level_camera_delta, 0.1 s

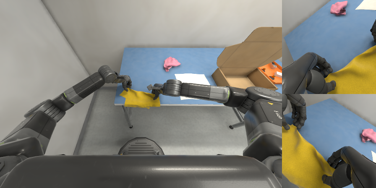R 89 546 342, -19 98 -11, -7 10 99, 22, tips 15 28 125, 21 65 125, 4 65 125, -12 66 122, -28 68 109. L -93 543 410, 15 98 -16, -37 -10 -92, 22, tips 15 -28 124, 21 -66 126, 4 -65 125, -13 -66 122, -27 -68 109. Base. Head 0 54. Camera 1373, 0 84 55, 100 0 0

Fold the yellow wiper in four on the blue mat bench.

R501495501500500500499t500499500i500500500m500500500r500500500l500500500 L500496500500500500499t500501500i500500499m500500500r500500500l500500500 B500500500 E500499
